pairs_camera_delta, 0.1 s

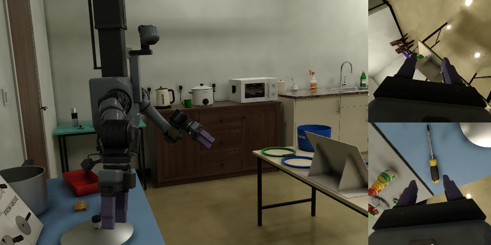R -166 235 787, -1 100 -8, 21 8 97, 62. L 128 102 1637, 77 61 -18, -16 47 87, 60. Base. Camera 513, -4 -98 -17

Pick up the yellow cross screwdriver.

R: position x=+1 y=+18 z=+2 grip=-8 | L: position x=+0 y=+0 z=+0 | base forward=+0 left=+0 turn_left=+0.0
